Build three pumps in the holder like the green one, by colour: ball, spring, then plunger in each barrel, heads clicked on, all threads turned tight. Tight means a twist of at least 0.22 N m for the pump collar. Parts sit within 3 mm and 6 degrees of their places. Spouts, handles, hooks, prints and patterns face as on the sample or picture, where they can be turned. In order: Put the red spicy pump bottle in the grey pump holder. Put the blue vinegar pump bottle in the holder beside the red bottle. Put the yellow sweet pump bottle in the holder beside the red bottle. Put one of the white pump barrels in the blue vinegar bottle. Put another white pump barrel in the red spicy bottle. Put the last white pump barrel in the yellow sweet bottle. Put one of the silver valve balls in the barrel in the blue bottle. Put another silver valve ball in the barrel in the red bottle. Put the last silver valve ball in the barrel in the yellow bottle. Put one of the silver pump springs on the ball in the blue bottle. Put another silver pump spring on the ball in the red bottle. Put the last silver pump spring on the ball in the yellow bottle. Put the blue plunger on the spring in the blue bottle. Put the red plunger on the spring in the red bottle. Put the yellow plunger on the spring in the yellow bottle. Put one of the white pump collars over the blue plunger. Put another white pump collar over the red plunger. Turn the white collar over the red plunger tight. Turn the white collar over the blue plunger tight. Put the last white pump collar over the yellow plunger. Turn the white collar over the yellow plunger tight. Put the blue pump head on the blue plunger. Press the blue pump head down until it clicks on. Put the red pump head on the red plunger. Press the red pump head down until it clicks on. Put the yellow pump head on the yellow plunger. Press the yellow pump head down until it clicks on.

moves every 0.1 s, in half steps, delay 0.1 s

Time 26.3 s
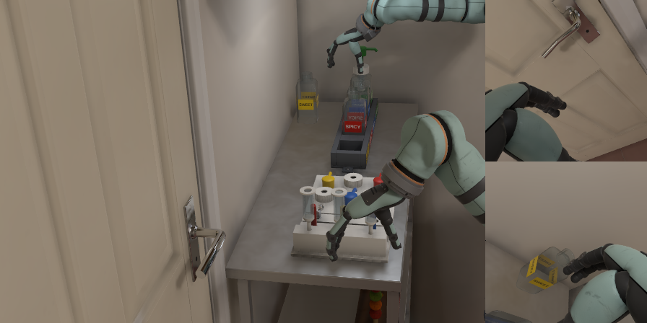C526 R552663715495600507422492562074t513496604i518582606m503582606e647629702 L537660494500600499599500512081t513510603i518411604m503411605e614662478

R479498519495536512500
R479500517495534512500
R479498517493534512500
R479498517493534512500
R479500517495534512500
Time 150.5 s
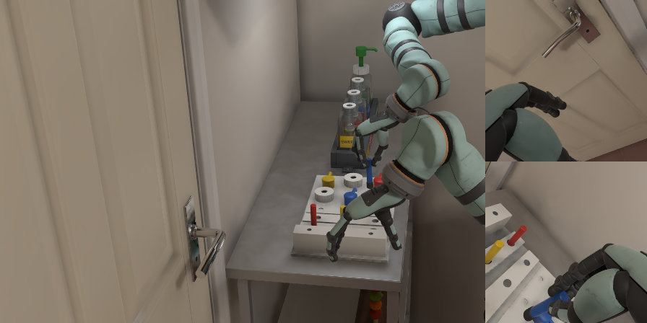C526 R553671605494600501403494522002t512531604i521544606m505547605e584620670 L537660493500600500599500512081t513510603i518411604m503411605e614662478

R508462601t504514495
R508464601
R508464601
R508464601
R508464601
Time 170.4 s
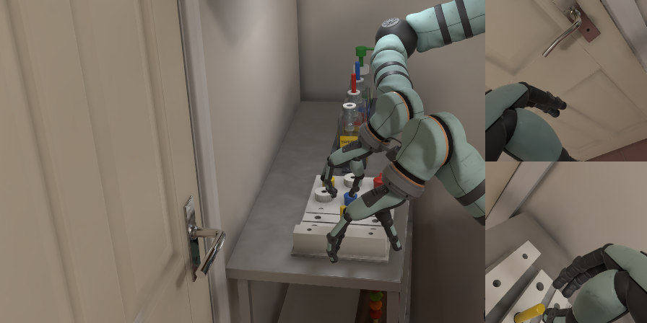C526 R537680576495600502403495522022t513522604i520556606m505557605e575625643 L537660493500600500599500512081t513510603i518411604m503411605e614662478

hold
hold
hold
R502496502
R502496504
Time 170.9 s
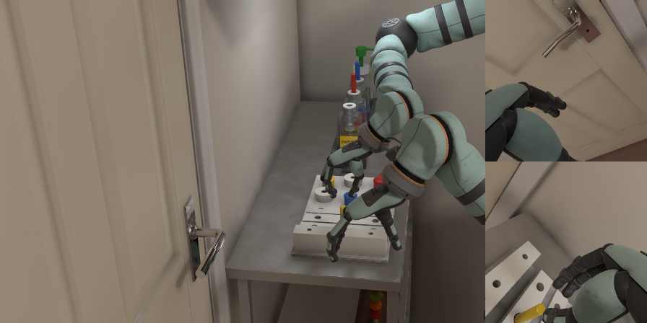C526 R537680576495600501403495522022t513522604i520556606m505557605e575625644 L537660493500600500599500512081t513510603i518411604m503411605e614662478

hold
hold
R502498502
hold
R502510502
R502530502
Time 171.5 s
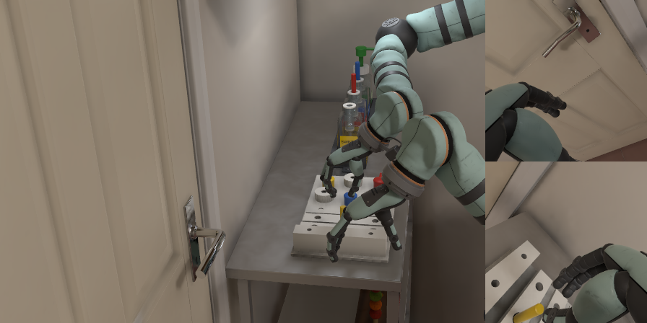C526 R537681577495600501403495522022t513522604i520556606m505557605e575626644 L537660493500600499599500512081t513510603i518411604m503411605e614662478

R504540500
R504540502
R502526502
hold
hold
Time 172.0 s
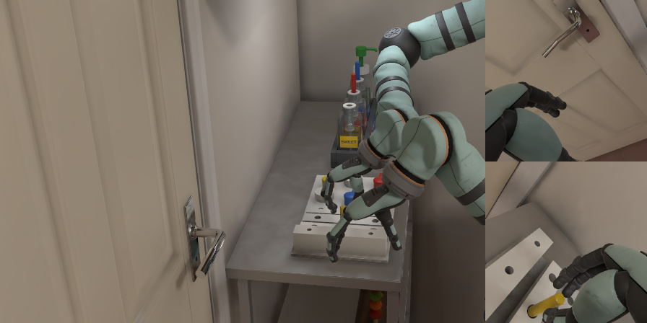C526 R537690577495600501403495522022t513522604i520556606m505557605e576631643 L537660493500600499599500512081t513510603i518411604m503411605e614662478

Rt500503500i499496500m500497500
R502498500t500505500i499494500m500495500
Ri500493500m500494500
Rt500504500i500493500m500494500
Rt500504500i500493500m500494500
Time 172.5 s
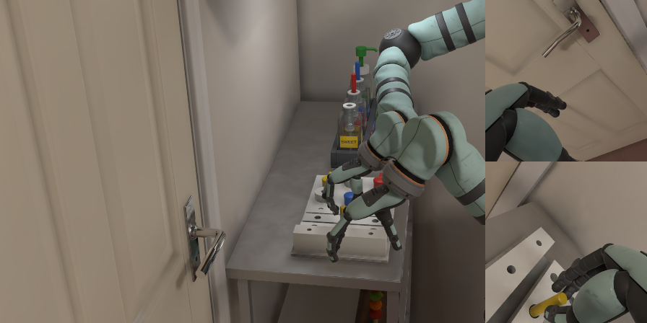C526 R537690576495600501403495522012t513526604i520550606m505551606e576631643 L537660493500600499599500512081t513510603i518411604m503411605e614662478

Rt500504500i500493499m500494499
Rt500499500i500496499m500494499
Rt500504499i499497499m500498499
Rt501511496i499496498m499497498
Rt502517494i498494497m499496497
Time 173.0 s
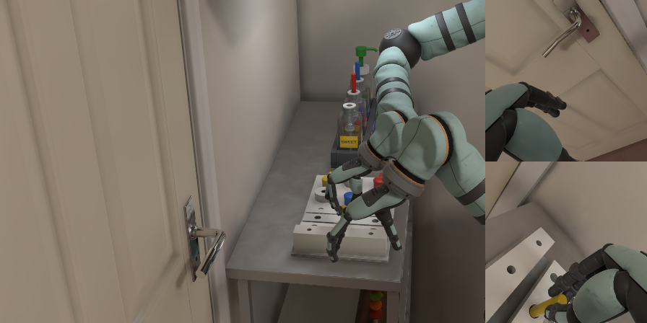C526 R537690576495600501403495522005t513528605i520544606m505546605e576631643 L537660493500600499599500512081t513510603i518411604m503411605e614662478

Rm499494497
Ri498493498
Rt501513496m500493497
Ri498492497
hold
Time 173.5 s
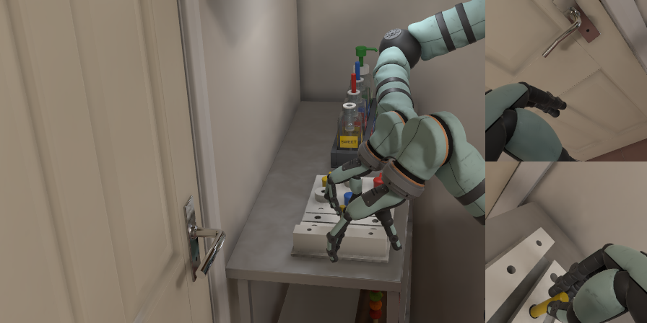C526 R537690576495600501403495522003t513530604i520544606m505547605e576631643 L537660493500600499599500512081t513510603i518411604m503411605e614662478

R502494502
R502474502
R504452506
R507440524e492464528
R509438549
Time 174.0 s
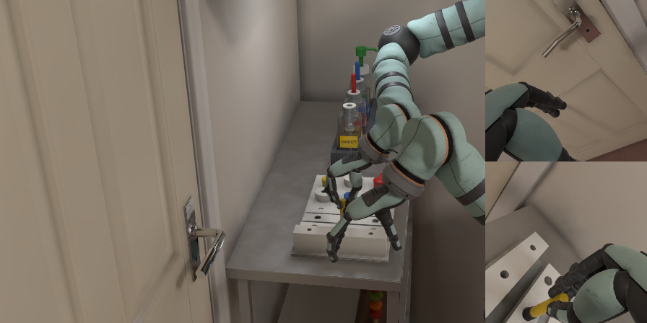C526 R537683578495600501403495522003t512529604i520543605m505547605e575626646 L537660493500600500599500512081t513510603i518411604m503411605e614662478

R512444573
R515448589
R517454597
R516458601
R516462601
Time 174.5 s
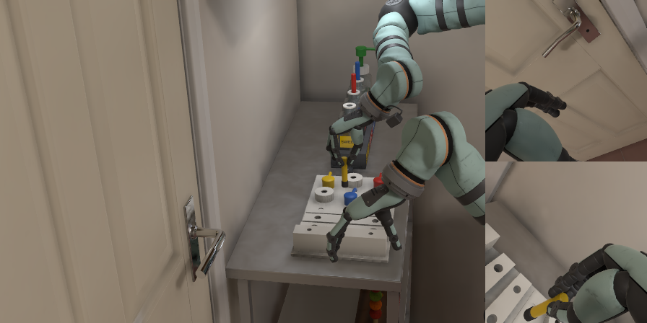C526 R540669599494600501403494522003t512529604i520543605m505547605e583616669 L537660493500600500599500512081t513510603i518411604m503411605e614662478

R516464601
R518464599
R518466599
R516468601i498494498
R516470601e585444559
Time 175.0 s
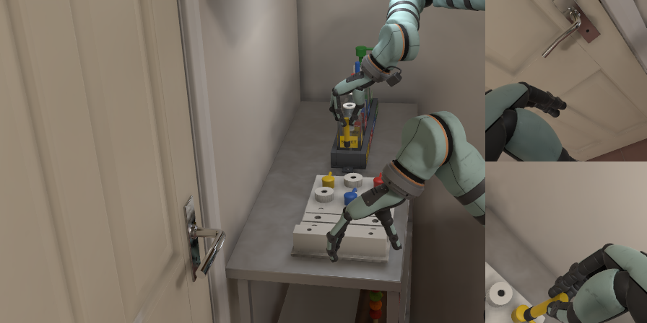C526 R545660627495600501403494522003t512529604i520543605m505547605e603604692 L537660493500600500599500512081t513510603i518411604m503411605e614662478

R516470599
R516470599
R516470599
R517474595
R514480577
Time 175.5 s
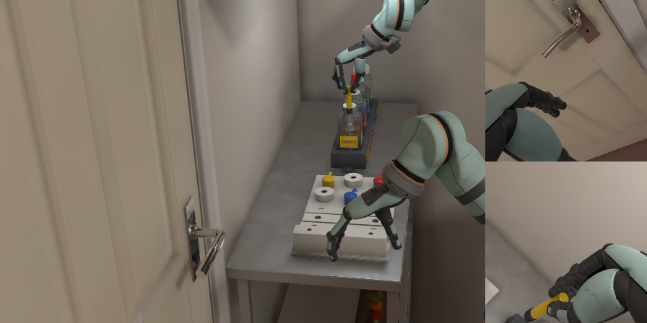C526 R549653655495600501403495522003t512530604i520544606m505547605e628588701 L537660494500600499599500512081t513510603i518411604m503411605e614662478

R509488555
R504494528
hold
hold
R502496498
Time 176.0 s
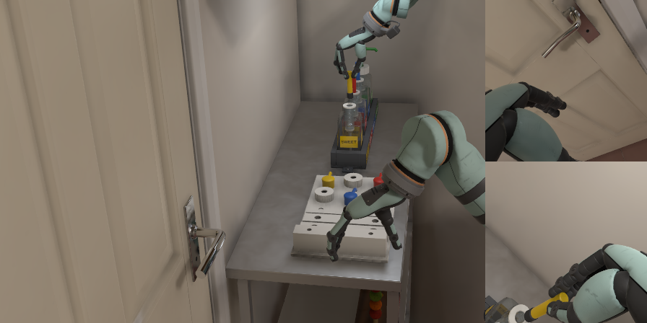C526 R550651666495600501403495522003t512530604i520544606m505547605e633584701 L537660494500600499599500512081t513510603i518411604m503411605e614662478

R504498498
R504510498500500504500
R502522498498500508500
R500522498
R502518498
